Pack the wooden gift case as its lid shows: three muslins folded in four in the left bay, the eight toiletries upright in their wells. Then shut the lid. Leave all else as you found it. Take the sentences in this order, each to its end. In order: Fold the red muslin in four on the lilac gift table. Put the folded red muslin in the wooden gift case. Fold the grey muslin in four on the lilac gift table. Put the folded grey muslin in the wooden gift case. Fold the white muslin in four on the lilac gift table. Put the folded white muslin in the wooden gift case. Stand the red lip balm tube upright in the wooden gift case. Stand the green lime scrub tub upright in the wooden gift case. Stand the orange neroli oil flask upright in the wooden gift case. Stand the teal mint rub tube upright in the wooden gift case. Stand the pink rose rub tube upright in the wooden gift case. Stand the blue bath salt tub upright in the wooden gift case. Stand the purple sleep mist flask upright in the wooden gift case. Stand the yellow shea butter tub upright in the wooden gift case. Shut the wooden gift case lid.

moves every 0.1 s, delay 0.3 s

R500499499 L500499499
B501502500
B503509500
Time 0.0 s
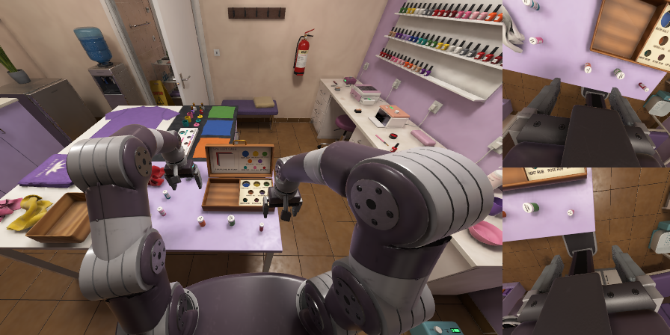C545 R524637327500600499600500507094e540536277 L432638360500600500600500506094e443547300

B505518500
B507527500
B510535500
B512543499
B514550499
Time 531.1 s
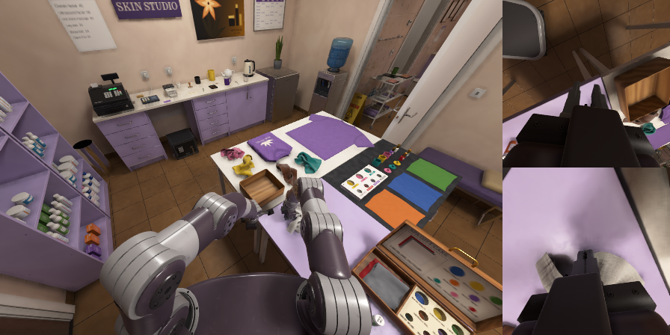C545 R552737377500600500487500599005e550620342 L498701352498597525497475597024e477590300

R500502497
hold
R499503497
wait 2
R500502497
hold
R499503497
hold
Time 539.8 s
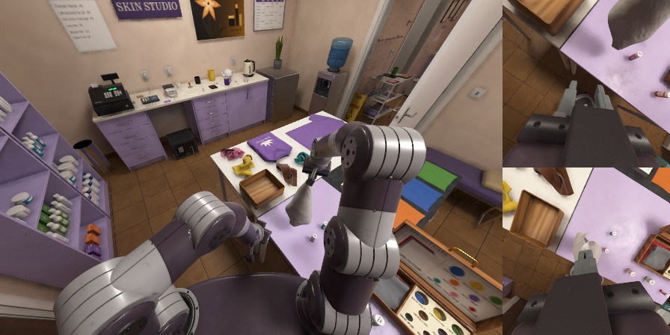C545 R564637372513595527592498460002e549543301 L515684334532582547586495449036e478572287

R501490498503515503500 L507497497508504498500
R501491498503515503500 L507497496507504498500
R501492499503514502500 L505498496506503498500
R500494499502511501500 L504498497505502498500
R500496499502507501500 L503499498504502498500
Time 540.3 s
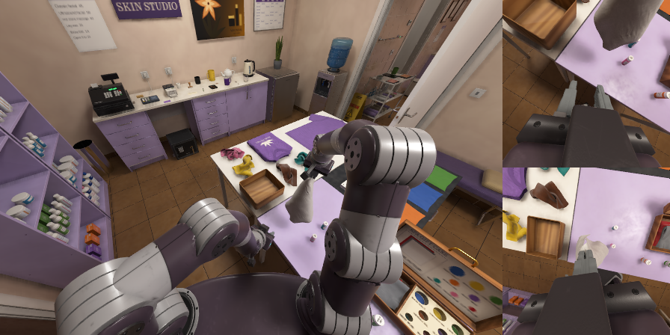C545 R565633372516594529578506438002e549541298 L519683333538575554583498444036e480575285

hold
hold
hold
hold
hold
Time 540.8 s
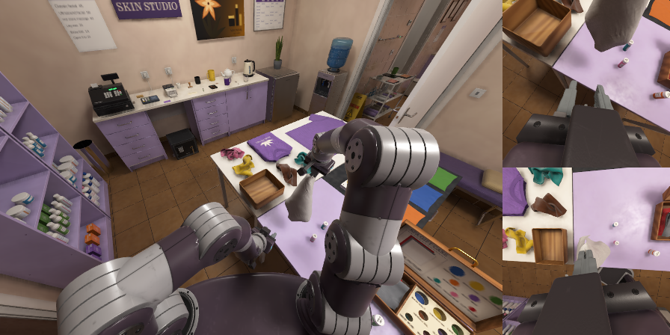C545 R566631372518594530571509430002e548541297 L520683332542571557581500441036e480576284

hold
hold
hold
hold
hold
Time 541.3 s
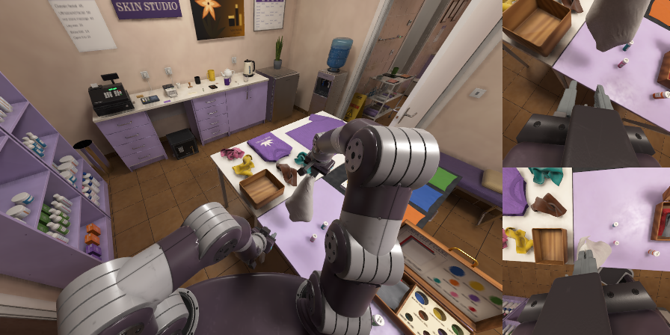C545 R566631372518594530571509430002e548541297 L520683332542571557581500441036e480576284

hold
hold
hold
hold
hold
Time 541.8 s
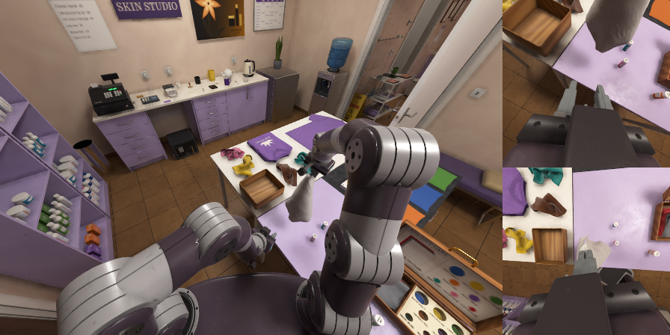C545 R566631372518594530571509430002e548541297 L520683332542571557581500441036e480576284

hold
hold
hold
hold
hold
hold
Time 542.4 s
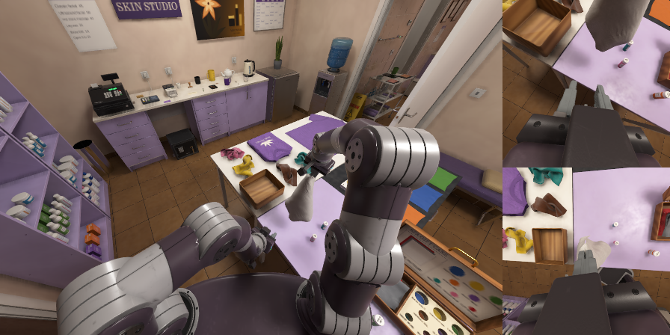C545 R566631372518594530571509430002e548541297 L520683332542571557581500441036e480576284

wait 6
R499498499500498500500
R499498499499495499500
R499498499498491498500
R499498498498488497500
R499497498498486497500
R499497499497485497500
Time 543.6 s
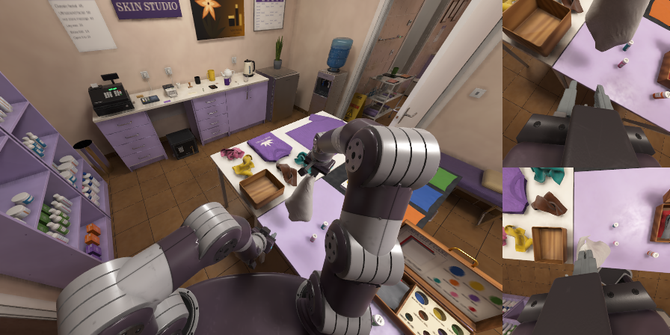C545 R566631372517594530575507434002e549541297 L520683332542571557581500441036e480576284

R499497499497485497500
R499498499497485497500
R499498499497485497500
R499498499497485496500
R499497499497485496500
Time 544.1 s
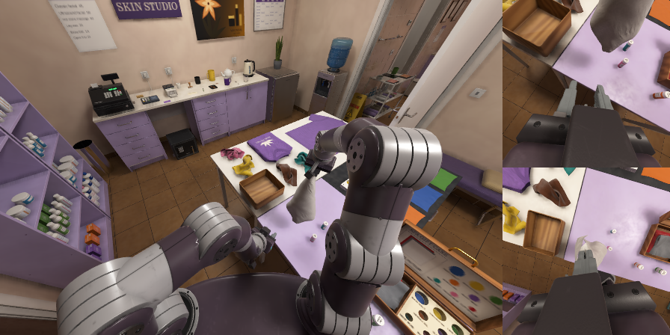C545 R566630372514595529590500457002e549541297 L520683332542571557581500441036e480576284

R499497499497485497500
R499498499497485497500
R499498498498485497500
R499498498498485497500
R499498498497485497500
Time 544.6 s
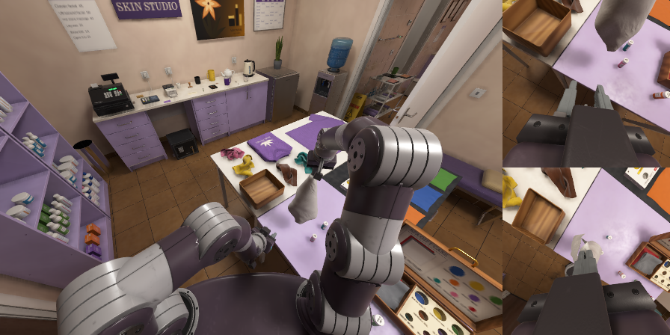C545 R566630372512595527599492485002e550541297 L520683332542571557581500441036e480576284

R499498499497485497500
R499498499497485496500
R499498499498485496500
R499498499498484497500
R499498499498484497500
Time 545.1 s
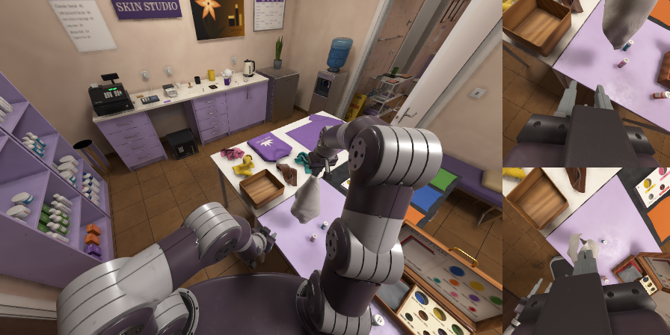C545 R566629372509596526598487514002e550541298 L520683332542571557581500441036e480576284

R499498499498485497500
R499498498498485497500
R499498498498485497500
R499498498498485497500
R499498499498485497500
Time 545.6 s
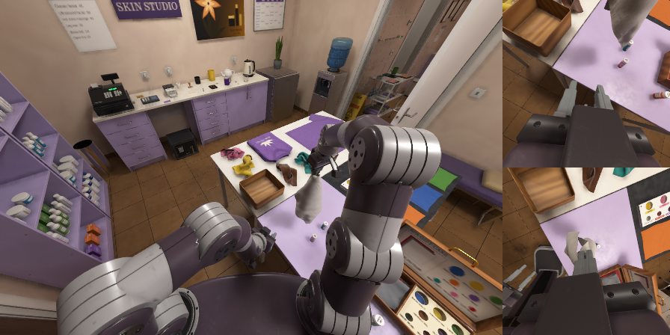C545 R566629372508597524587482546002e551541298 L520683332542571557581500441036e480576284

R499498499498485497500
R499498499498485497500
R499498498498485497500
R499498498498484497500
R499498499498484497500
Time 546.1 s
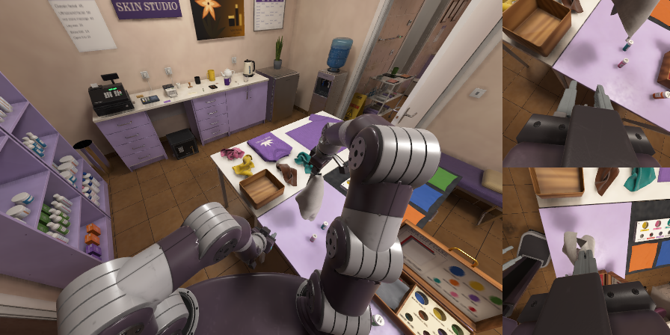C545 R566628372506597523571480567002e551542299 L520683332542571557581500441036e480576284

R499498499498485496500
R499498498498485496500
R498498498498485497500
R499498499498485498500
R499498499499484498500
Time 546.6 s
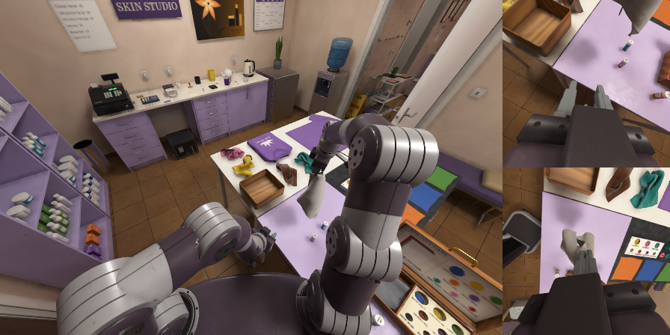C545 R566628372506598520547479586002e551542299 L520683332542571557581500441036e480576284

R499498499499484497500
R499498498499485497500
R499498498499485497500
R499498499499485497500
R499498499499484497500
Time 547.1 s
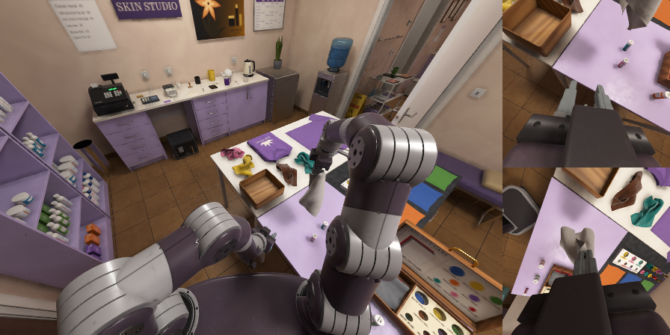C545 R566627372504598519515481597002e551542300 L520683332542571557581500441036e480576284

R499498498499484497500
R499498498499485498500
R499498499499485498500
R499498499499485497500
R499498498499485497500
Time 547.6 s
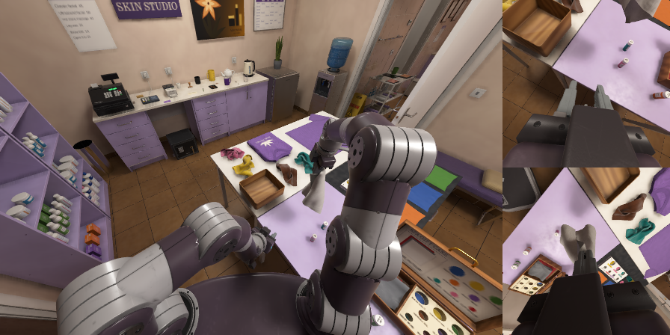C545 R566627372504598518485482597002e551542300 L520683332542571557581500441036e480576284

R499499498499485497500
R499499499499486498500
R499498499499489498500
R499498498500493499500
hold
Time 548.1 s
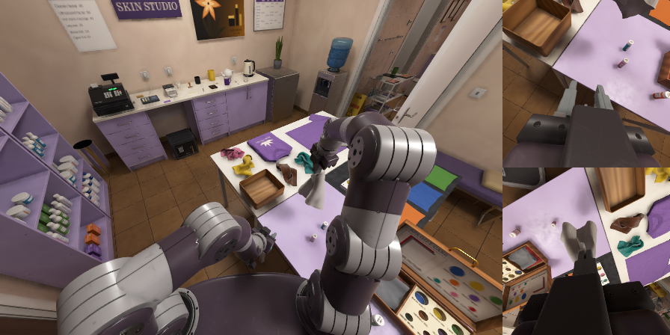C545 R566627372503598517457486589002e552543300 L520683332542571557581500441036e480576284

hold
hold
R499499499
hold
hold
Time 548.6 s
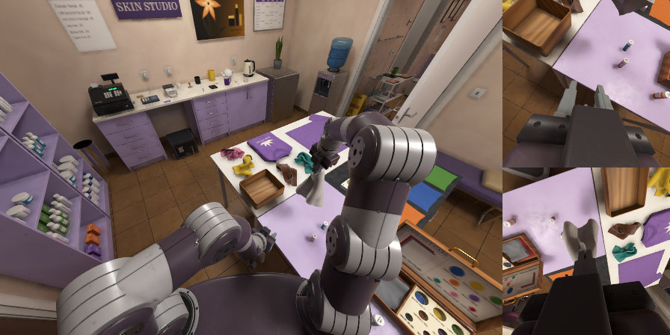C545 R566627372503598517451486586002e552543300 L520683332542571557581500441036e480576284

hold
hold
hold
hold
hold
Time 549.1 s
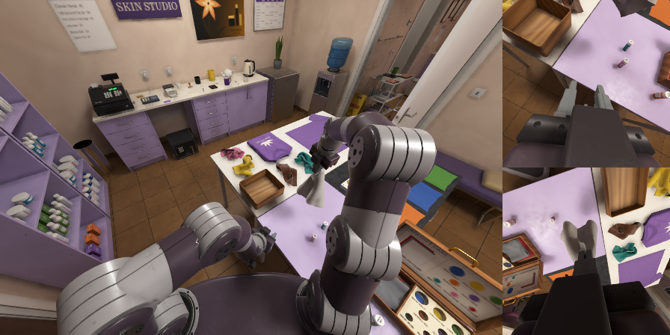C545 R566627372503598517452486586002e552543300 L520683332542571557581500441036e480576284

hold
R498499498
hold
hold
hold
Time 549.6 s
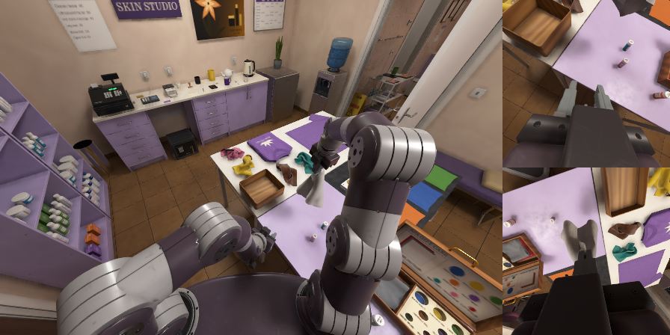C545 R566627372503598517452486586002e552543300 L520683332542571557581500441036e480576284

hold
hold
hold
hold
hold
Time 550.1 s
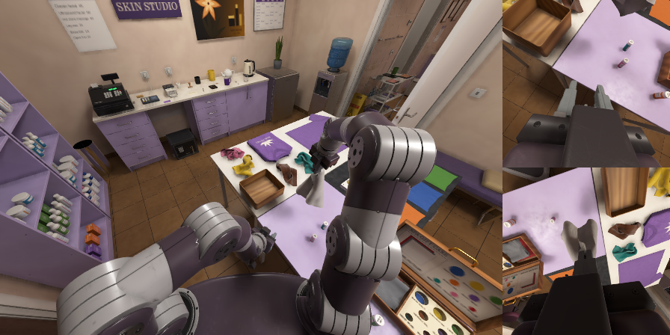C545 R565627372503598517452486586002e552543300 L520683332542571557581500441036e480576284

hold
hold
hold
L502499501502500499504
L505499504504501497509
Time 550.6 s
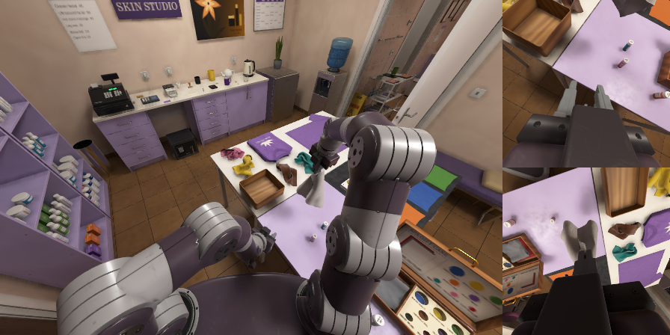C545 R565627372503598517452486586002e552543300 L520683332542571557581500441036e480576284

L509499508506502495500
L513500512508503493506
L515500514510503491500
L516499514511503491506
L516499514511503491500
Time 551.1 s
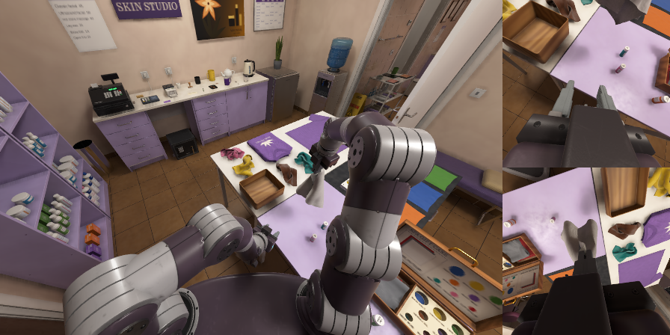C545 R565627372503598517452486586002e552543300 L525683336548563562579499439051e482581286

L516499514511503491506
L515499513510503491500
L515498513510503491505
L515498513511503491500
L514498511510503491500
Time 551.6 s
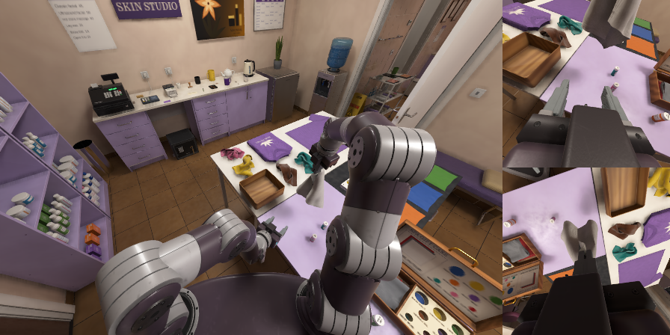C545 R565627372503598517452486586002e551543300 L535683345561538569575499434068e485594290

L510498508507503493500
L505499505505502496500
L502499501
L500499499501500499503
hold
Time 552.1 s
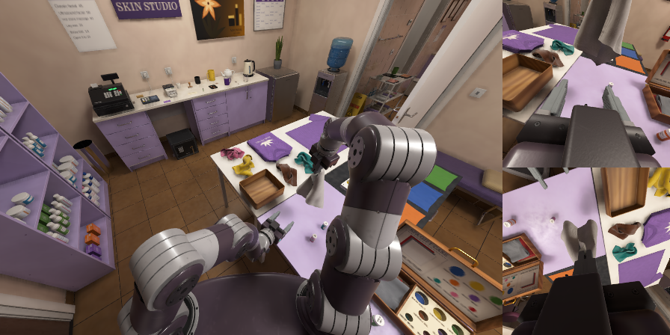C545 R565627372503598517452486586002e551543300 L540683350567522571572500431068e486605294

hold
hold
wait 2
R499496499501501500500
R498493499502503501500 L500498499502500499497
R497489499504507502500 L500497498503500497500
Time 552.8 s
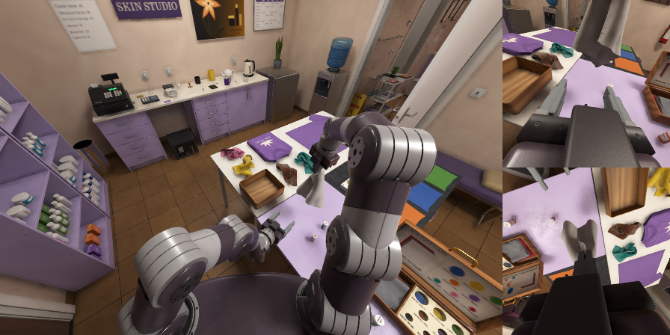C545 R565627372503598517452486586002e551543300 L541683351568521571572500431071e487606294

R497486499505509502500 L501497497504499496500
R497485499506510503500 L501497497505499496500
R496484499507510503500 L501497497505499496500
R496484500507511503500 L501496497504500495500
R496484500506511503500 L501496497504500495497
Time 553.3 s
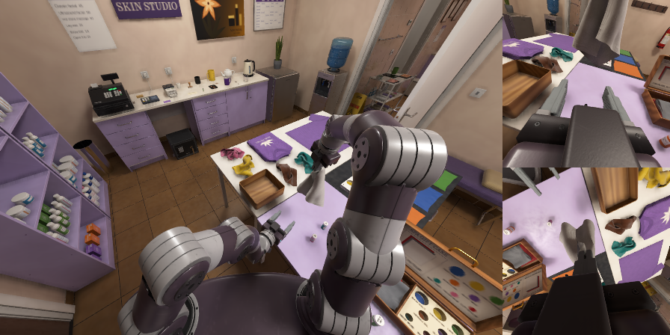C545 R564621372502597526466476591002e551540295 L542682350568512573573501432068e487609293

R496484500506511503500 L501496498505499496500
R496483500507511503500 L501496498505499496500
R497483500507511503500 L501495497505499495500
R497484500507510503500 L501495497505500495497
R496484500507510503500 L501496498505500496500
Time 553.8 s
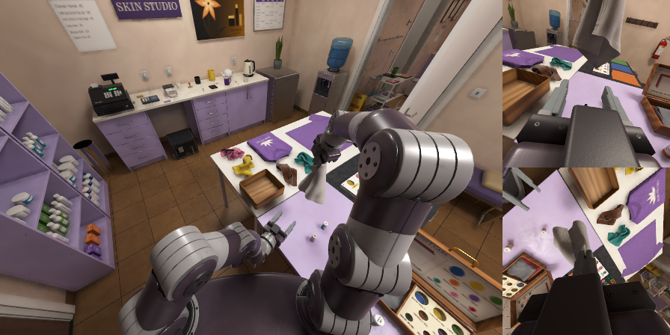C545 R563613373503593536485465592002e549537288 L543681349568502574574500432065e489614292

R496483501507511503500 L501495498505499496500
R496484500507511504500 L501494498505499495500
R496484500507511504500 L500495498505500495500
R496483500506510505500 L500495498504500496500
R495483500507509506500 L501495498504499497496
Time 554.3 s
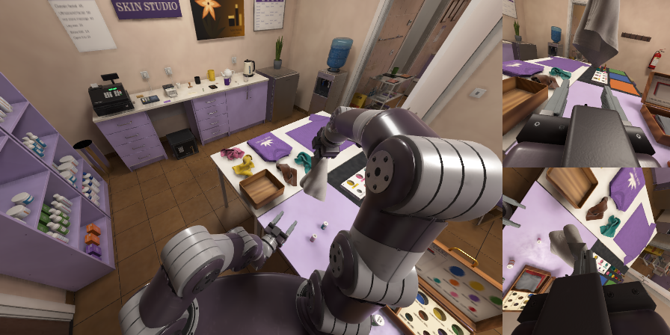C545 R562604374506587548509452587002e547535281 L544678349566488574574500433062e490620292

R495484500507509507500 L502494498504499496500
R495484500507508507500 L501494498504500496500
R496483501507508507500 L501492498504500497500
R495483501507509507500 L501493499504500497500
R495483501507509507500 L502493499504500496500
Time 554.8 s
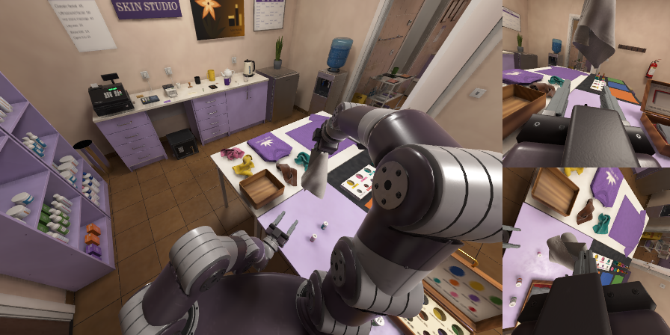C545 R560596375505582557528444578002e546534276 L545676348565478573575500434058e491624291

R495484501507508507500 L502492499504500496497
R495484501507509507500 L502491499504500497500
R495484501507508507500 L502492499504500497500
R496490500504505504500 L501495499e506502503
L499498499501500499500e508498506
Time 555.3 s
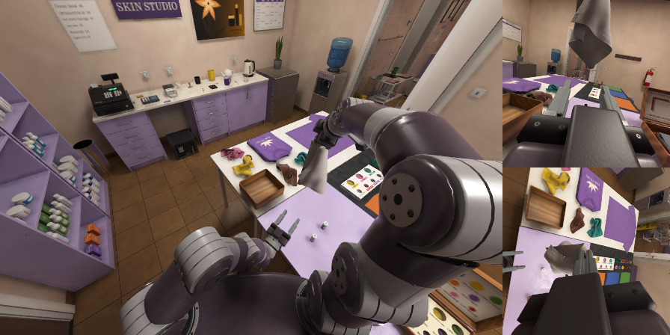C545 R558588376505575566548440564002e545533271 L547672348563469571575500434055e491626291

R499498499 L499499499e508497506
R498493500503503503500 L500496500501499498500e504500502
R496487501506506506500 L501492500503499497500
R496490499504505504500 L500494499
Le505499504
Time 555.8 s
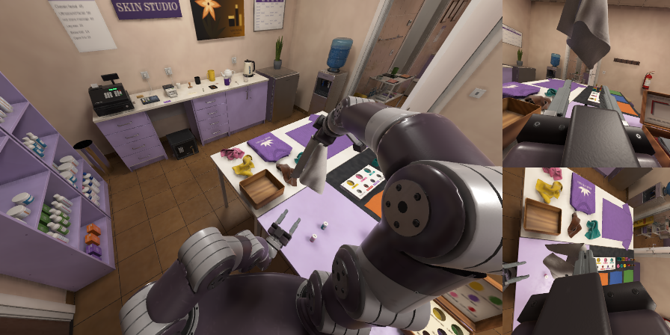C545 R557585377505571570556440558002e545533269 L547671348562465571575500434055e494626293

R498498499501501500500 L499499499501500500497e508498506
R498494501502503502500 L501496500502500499500e506499504
R496489501504506505500 L501493500502500497500
R496489500505506505500 L501493499502500497500
R496491499504504503500 L500495498502500498500
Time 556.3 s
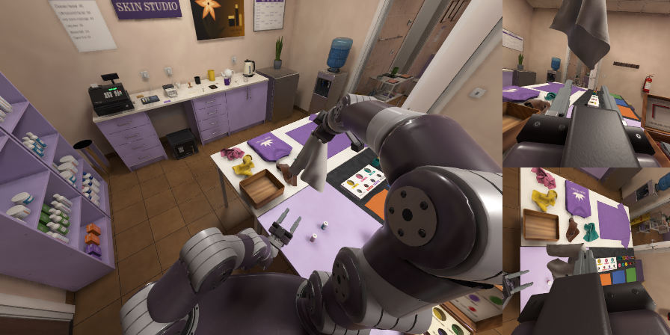C545 R557581377506568573562440551002e545533267 L548668349561462570576501435052e497625295

L500497498
R499497499501501501500 L500498499
hold
R499499499500500500500
hold
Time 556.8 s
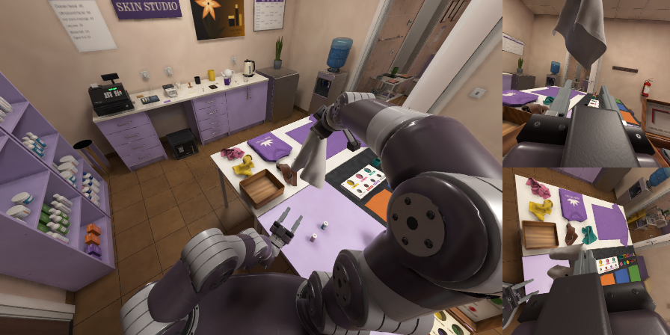C545 R556578378507565576569442543002e544533266 L549666349559458569576500435052e497626295

hold
hold
hold
hold
hold
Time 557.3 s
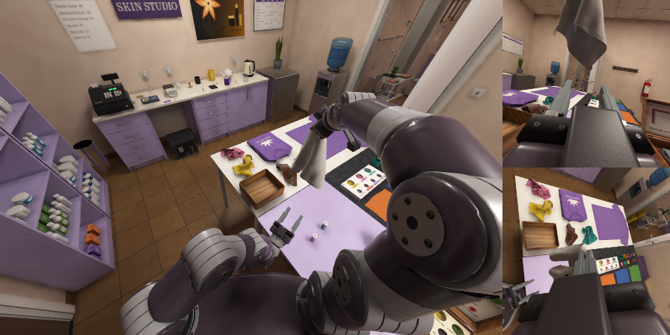C545 R556578378507565576569442543002e544533266 L549666349559458569576500435052e497626295

hold
L498499499
L497499499
hold
hold
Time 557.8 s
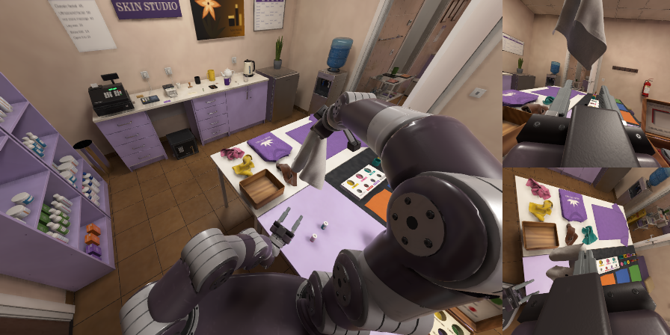C545 R556578378507565576569442543002e544533266 L548666349559458569576500435052e497626295

hold
hold
hold
hold
hold
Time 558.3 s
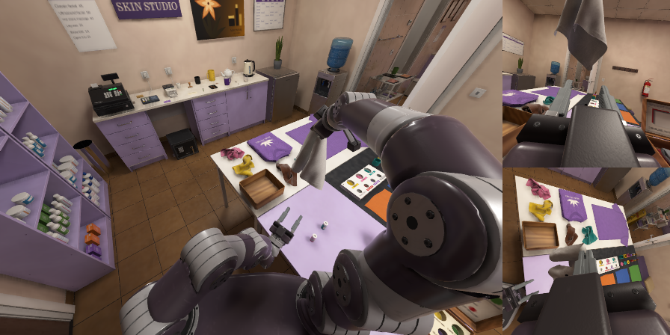C545 R556578378507565576569442543002e544533266 L548666349559458569576500435052e497626295

hold
hold
hold
hold
hold
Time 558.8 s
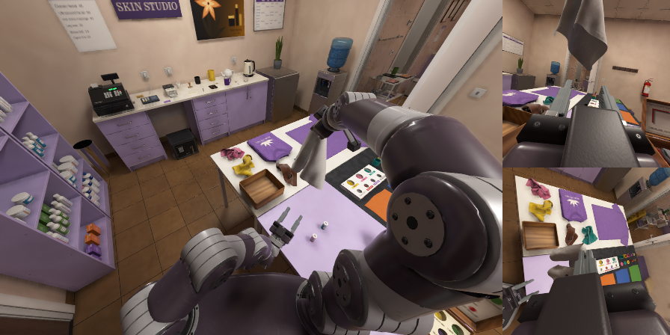C545 R556578378507565576569442543002e544533266 L548666349559458569576500435052e497626295

hold
hold
hold
R498498499501502500500 L500498499
R497497500501504501500 L501498500501499500500
R497496500501506501500 L502497500501498499500
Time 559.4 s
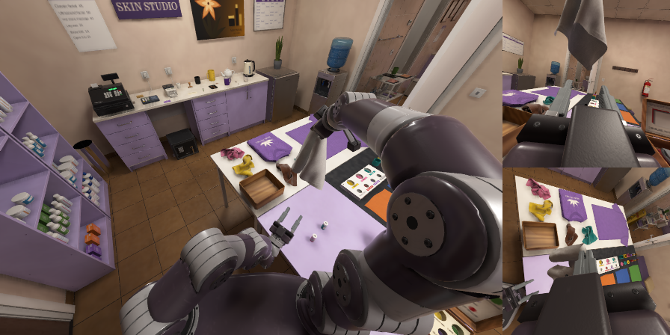C545 R556578378508565576569442543002e544533266 L548666349559458569576500435052e497626295

R497495501502508502500 L503496501501497499500
R496493502503510503500 L504495501501496499500
R496493502503510503500 L504495501501496500497
R497493501503510502500 L504495502501496500500
R497494501502511502500 L505495502501497499500
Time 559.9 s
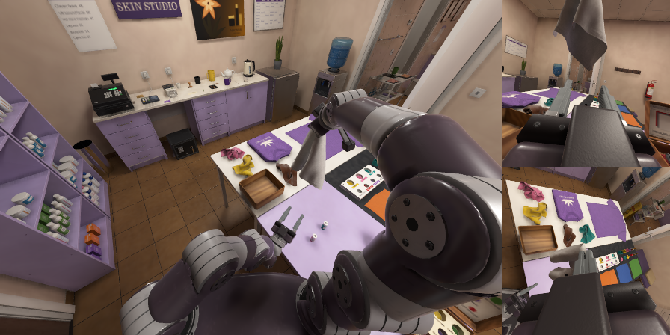C545 R555575379516563576577443530002e544533266 L550665350555457571579500439052e499626293

R496494501502511503500 L505496501501497499500
R496494501503510503500 L504496502501496499500
R496494501503510503500e499500503 L504495501501496500500e509498500
R496494501503511503500e499500504 L504495501501497500500e510497501
R496493501502511503500 L504496502500497499500e508499500
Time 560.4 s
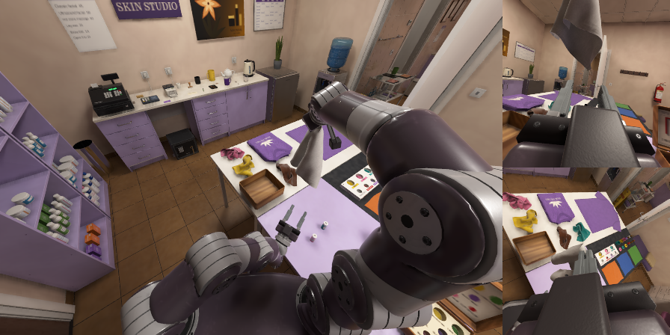C545 R554573380528560574584446512002e544533269 L554663351550455574583500444049e501627292

R497494501502510503500e498501506 L504496502500496499500e507500499
R497494501503510502500e497500508 L504495501501496500500e507500499
R497494501503510502500 L504496500501497500500e507500499
R497496500502507502500 L503497500501498499500
R497497499501504501500 L501497500
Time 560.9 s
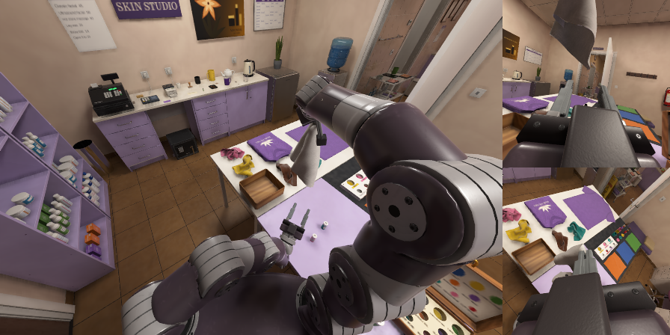C545 R553570381540559570587451492002e542533273 L556661353544453576587501450049e506626292

R498498499 L500497500500499500500
hold
hold
hold
hold
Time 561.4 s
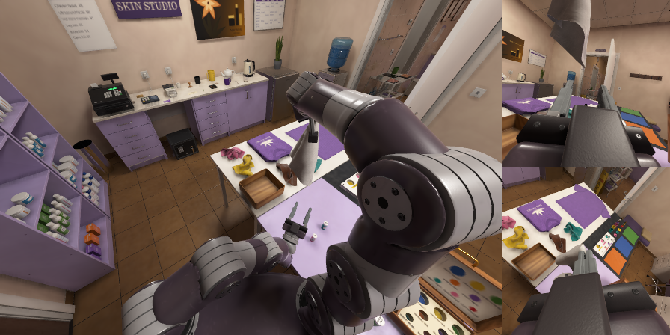C545 R553569382543559569587452487002e541534275 L557660353543453577588500452049e507626292

hold
hold
hold
hold
hold
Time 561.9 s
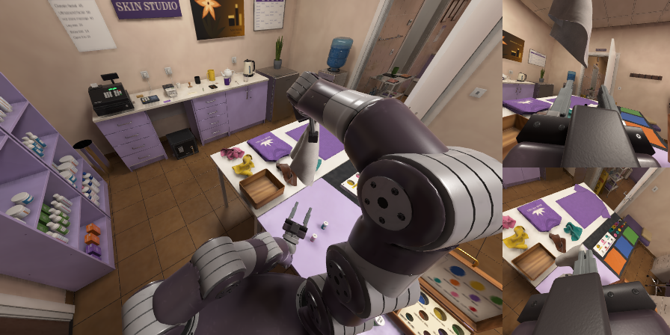C545 R553569382543559569587452487002e541534275 L557660353543453577588500452049e507626292

hold
hold
hold
hold
hold
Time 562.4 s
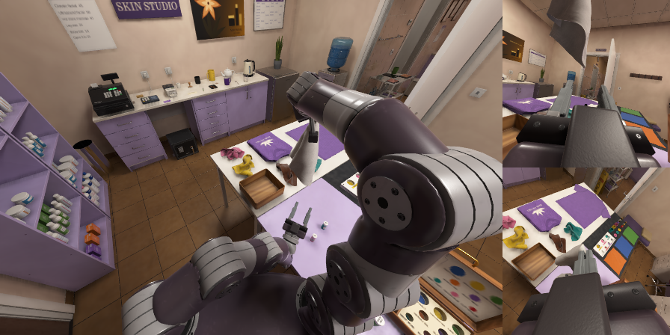C545 R553569382543559569587452487002e541534275 L557660353543453577588500452049e507626292

hold
hold
hold
L500498501
L501496503501500499497
